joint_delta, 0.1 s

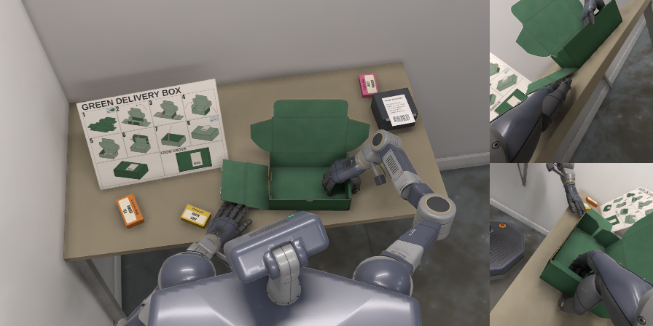R joints 31 73 -96 42 121 -76 -89, 552 -175 818, -9 -1 -100, -7 100 -1, 57, tips 15 10 124, 21 84 126, 4 80 124, -12 84 121, -28 86 109. L joints 104 40 -133 107 14 -26 17, 417 161 763, 28 -11 -95, -87 38 -30, 30, tips 56 -104 74, 27 -143 97, 4 -153 101, -18 -143 101, -40 -123 85. Torso joints 568. Base. Camera -439 0 2539, 53 6 -84, 5 -100 -5

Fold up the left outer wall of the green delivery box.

R488493490485490501498505t500500500i500499500m500512504r500500500l500500500 L404547590495636463433501t501500500i500500500m499499499r500501500l500500500 T499 B500500500
